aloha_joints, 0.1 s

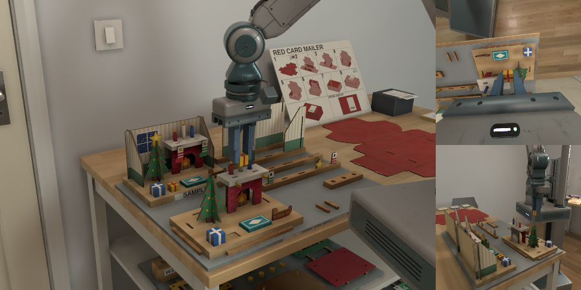R joints -45 25 25 110 -14 48 60, 254 422 190, 0 0 -100, -31 95 0, 20. Torso joints 540. Camera -577 711 549, 90 -26 -36, -27 -96 1
[-0.786, 0.437, 0.440, 1.920, -0.249, 0.840, 1.045, 0.18, 0.540]

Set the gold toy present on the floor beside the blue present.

[-0.875, 0.512, 0.417, 1.929, -0.293, 0.761, 1.139, 0.12, 0.540]
